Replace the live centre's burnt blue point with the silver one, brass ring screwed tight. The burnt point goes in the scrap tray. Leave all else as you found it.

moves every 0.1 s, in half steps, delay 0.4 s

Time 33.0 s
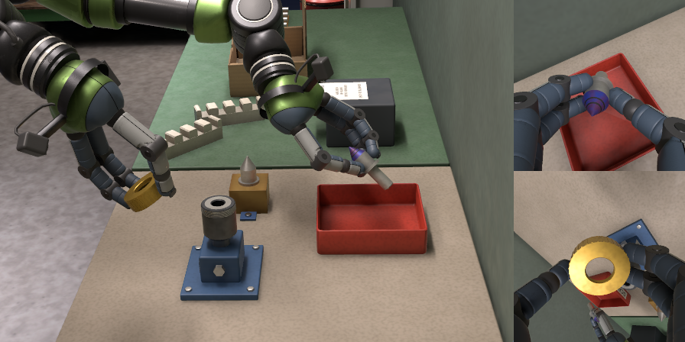C527 R465606451546589499428538559042t500469645i512528646m488528646e341569454 L527625500573561471450520416013t500515644i512486646m488484647e413566550

L498558501m500512495
L498554501
L498544501
L497534499
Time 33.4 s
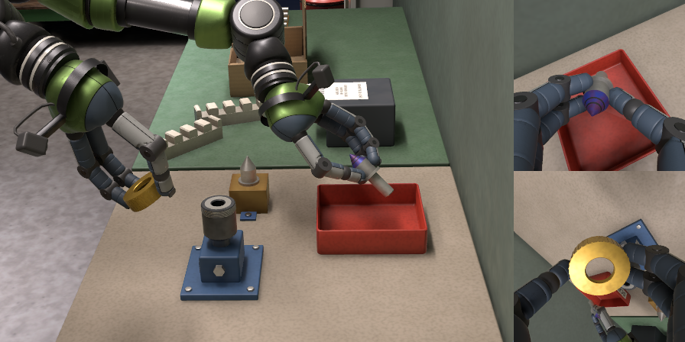C527 R465606451546589499428538559042t500469645i512528646m488528646e341569454 L527628500573561471450520416013t500515644i512486646m488484647e414565549

L497524499
L497514499
hold
hold
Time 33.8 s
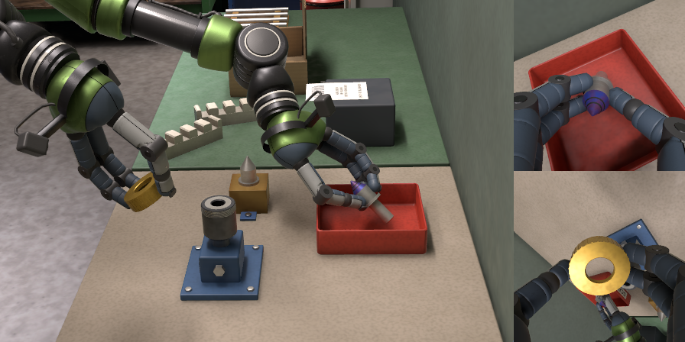C527 R465606451546589499428538559042t500469645i512528646m488528646e341569454 L528638500573561471450520416013t500515644i512486646m488484647e418564549

hold
hold
Lt500493498i500505498m500508497
Lt500498499i500502499m500503499
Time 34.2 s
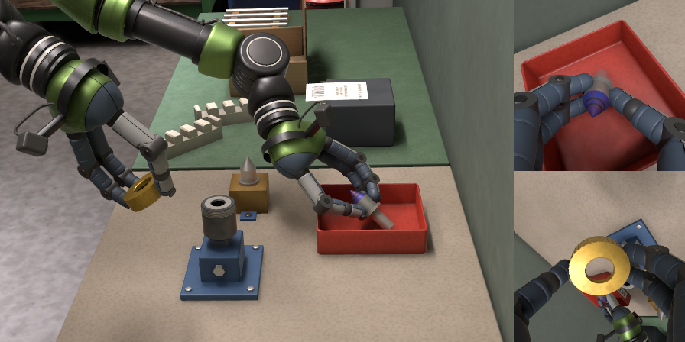C527 R465606451546589499428538559042t500469645i512528646m488528646e341569454 L528640500573561471450520416013t500516644i512486646m488485646e420563548

Lt500501500i500499500m500499500
Lt500502500i500498500m500498500
Lt500503500i500496501m500496500
Lt500504500i500495500m500496500
Lt500510501i500490501m500489500
